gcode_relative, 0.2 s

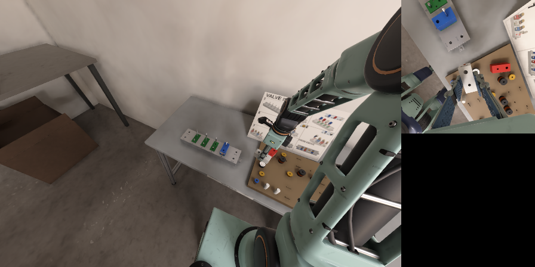R 420 23 133, 0 0 -100, 95 -31 0, 31. Base. Head 24 50. Camera -10 166 694, 59 26 -77, 40 -92 0

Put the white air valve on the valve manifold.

G91 G1 X3.2 Y20.8 Z0.1 A-0.3 B-0.2 C8.3 S21.2
